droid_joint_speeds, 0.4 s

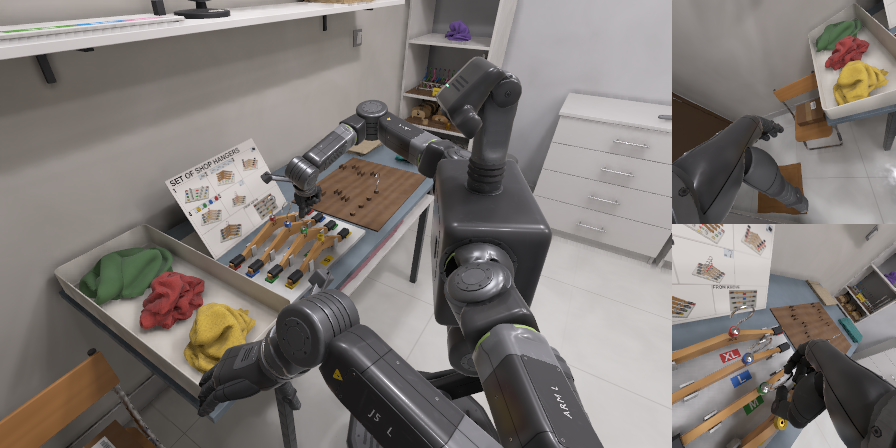R joints 107 45 -110 109 73 -106 143, 463 -291 173, 1 1 -100, 15 -99 -1, 9, tips 18 30 106, 18 65 107, 6 44 74, -10 40 66, -21 39 60. L joints 66 101 -43 131 86 -70 36, 355 382 294, 0 0 -100, -100 0 0, 96, tips 15 12 123, 21 -106 124, 4 -106 125, -13 -107 122, -28 -104 102. Torso joints 253. Base. Camera 186 653 806, 15 -81 -57, -98 -18 0

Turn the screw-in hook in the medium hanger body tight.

[0.35, 0.21, -0.26, 0.40, -0.30, 0.42, -0.75, 0.90, 0.000, -0.001, 0.003, 0.000, 0.000, 0.000, 0.000, 0.000, 0.000, 0.000, 0.000, 0.000, 0.000, 0.000, 0.000, 0.00, 0.00, 0.00, 0.00, 0.00, 0.00, 0.00, 0.00, 0.000, 0.000, 0.000, 0.000, 0.000, 0.000, 0.000, 0.000, 0.000, 0.000, 0.000, 0.000, 0.000, 0.000, 0.000, 0.001, 0.000, 0.000, 0.000]
